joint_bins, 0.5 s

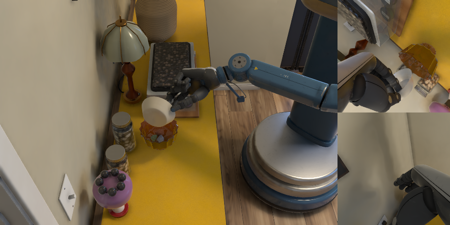R joints -11 142 6 143 -104 89 26, 526 -527 1386, 65 -39 -66, -51 -86 0, 136, tips 21 -15 175, 30 148 177, 6 149 178, -18 150 173, -40 147 146. L joints 53 13 -84 92 -11 -46 -32, 805 -197 1060, 99 3 -11, 2 92 38, 0, tips 20 -57 176, 32 -74 177, 8 -76 178, -15 -61 79, -31 -59 72. Torso joints 563. Camera 1401 446 1972, -45 -51 -73, -72 69 -4

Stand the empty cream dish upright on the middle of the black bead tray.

128 128 128 128 128 128 128 255 128 128 128 128 128 128 128 128 128 128 128 128 128 128 128 118 128 151 154 164 118 153 1 128 128 128 128 128 128 128 129 127 128 128 128 128 128 128 128
